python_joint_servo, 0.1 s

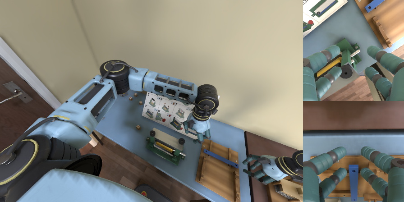R joints 63 69 -84 94 92 -65 -158, 456 -326 48, 0 24 -97, -100 0 0, 20, tips 19 -18 131, 19 18 131, -19 19 131, -19 -19 131. L joints 95 18 -97 99 -85 77 -45, 418 -29 191, 0 -12 -99, -58 -81 10, 38, tips 19 27 131, 19 -27 131, -19 -27 131, -19 26 131. Torso joints 715. Base. Camera 125 37 637, 62 34 -71, 48 -88 0
right.servo_j([1.092, 1.196, -1.467, 1.633, 1.607, -1.135, -2.765])
right.gripper.move(0.020)
right.move_thumb(0.019, -0.018, 0.131)
right.move_index(0.019, 0.018, 0.131)
right.move_middle(-0.019, 0.019, 0.131)
right.move_ring(-0.019, -0.019, 0.131)
left.servo_j([1.652, 0.312, -1.690, 1.730, -1.492, 1.346, -0.785])
left.gripper.move(0.038)
left.move_thumb(0.019, 0.027, 0.131)
left.move_index(0.019, -0.027, 0.131)
left.move_middle(-0.019, -0.027, 0.131)
left.move_ring(-0.019, 0.026, 0.131)
torso.move(0.715)
base.move(0.000, 0.000, 0.000)

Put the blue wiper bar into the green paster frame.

right.gripper.move(0.012)
right.move_thumb(0.019, -0.014, 0.131)
right.move_index(0.019, 0.013, 0.131)
right.move_middle(-0.019, 0.014, 0.131)
right.move_ring(-0.019, -0.014, 0.131)
left.servo_j([1.642, 0.277, -1.682, 1.675, -1.485, 1.307, -0.234])
left.move_thumb(0.018, 0.027, 0.131)
left.move_middle(-0.019, -0.026, 0.131)
